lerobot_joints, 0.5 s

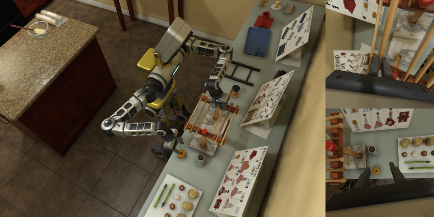R joints 90 108 -81 133 -92 70 17, 338 -389 263, 45 8 -89, 17 -99 0, 55. L joints 98 3 -83 89 -106 97 -4, 463 -64 303, 40 2 -91, -91 -2 -40, 10. Torso joints 458. Base. Camera 633 -856 1572, -33 42 -84, 87 49 -10
{"right_j1.pos": 89.8, "right_j2.pos": 107.7, "right_j3.pos": -81.2, "right_j4.pos": 133.0, "right_j5.pos": -91.5, "right_j6.pos": 70.1, "right_j7.pos": 16.7, "right_grip.pos": 50, "left_j1.pos": 97.7, "left_j2.pos": 2.8, "left_j3.pos": -82.9, "left_j4.pos": 89.1, "left_j5.pos": -106.3, "left_j6.pos": 96.7, "left_j7.pos": -4.3, "left_grip.pos": 9, "t1.pos": 457.7, "forward.pos": 0.0, "left.pos": 0.0, "turn_left.pos": 0.0}

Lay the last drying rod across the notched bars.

{"right_j1.pos": 89.8, "right_j2.pos": 107.8, "right_j3.pos": -81.2, "right_j4.pos": 133.0, "right_j5.pos": -91.4, "right_j6.pos": 70.0, "right_j7.pos": 16.5, "right_grip.pos": 50, "left_j1.pos": 93.7, "left_j2.pos": -5.0, "left_j3.pos": -87.6, "left_j4.pos": 83.2, "left_j5.pos": -110.9, "left_j6.pos": 92.2, "left_j7.pos": -1.1, "left_grip.pos": 0, "t1.pos": 457.8, "forward.pos": 0.0, "left.pos": 0.0, "turn_left.pos": 0.0}
